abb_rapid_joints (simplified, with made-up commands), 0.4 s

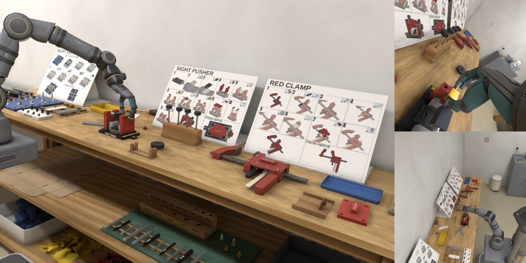R joints 7 20 -25 98 -33 50 85, 433 -297 98, 4 -1 -100, -8 -100 1, 36, tips 12 14 104, 20 63 105, 6 63 105. Torso joints 494. Base. Camera -484 -1229 422, 80 53 -28, 56 -82 7
MoveAbsJ [6.6,19.8,-24.8,98.2,-33.2,50.0,85.3], v10, fine, tool0;
g_MoveTo 36.2;
Set_thumb [12.1,14.2,104.0];
Set_index [20.1,63.3,105.4];
Set_middle [5.7,62.8,104.8];
Set_torso [494.0];
Set_base [0.0,0.0,0.0];

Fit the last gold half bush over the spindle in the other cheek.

MoveAbsJ [6.5,19.2,-24.7,97.6,-33.0,50.9,84.5], v10, fine, tool0;
g_MoveTo 40.8;
Set_thumb [13.1,12.3,104.5];
Set_index [20.2,66.3,105.1];
Set_middle [5.8,65.8,105.4];
